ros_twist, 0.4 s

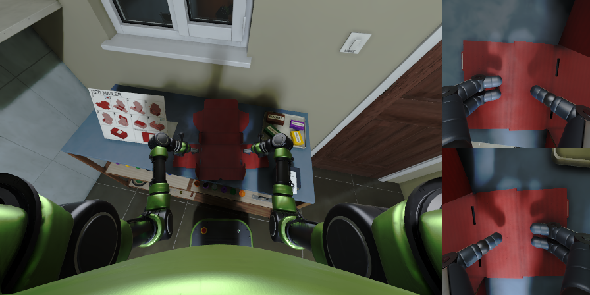R 531 -186 17, 26 7 -96, 2 -100 -7, 41, tips 0 -29 129, 12 28 130, -12 29 130. L 530 198 17, 25 -9 -96, -2 -100 8, 41, tips 0 30 129, 12 -28 130, -12 -30 131. Base. Camera 98 1 833, 50 0 -86, 1 -100 0

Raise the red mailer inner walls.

right_twist: {linear: {x: -0.003, y: -0.090, z: -0.028}, angular: {x: 0.01, y: 0.35, z: 0.00}}
right_gripper: {position: 0.045}
right_thumb: {thumb_x: 0.000, thumb_y: 0.000, thumb_z: 0.000}
right_index: {index_x: 0.000, index_y: 0.000, index_z: 0.000}
right_middle: {middle_x: 0.000, middle_y: 0.000, middle_z: 0.000}
left_twist: {linear: {x: -0.002, y: 0.093, z: -0.029}, angular: {x: 0.01, y: 0.35, z: 0.00}}
left_gripper: {position: 0.044}
left_thumb: {thumb_x: 0.000, thumb_y: 0.000, thumb_z: 0.000}
left_index: {index_x: 0.000, index_y: 0.000, index_z: 0.000}
left_middle: {middle_x: 0.000, middle_y: 0.003, middle_z: 0.001}
cmd_vel: {linear: {x: 0.000, y: 0.000}, angular: {z: 0.000}}
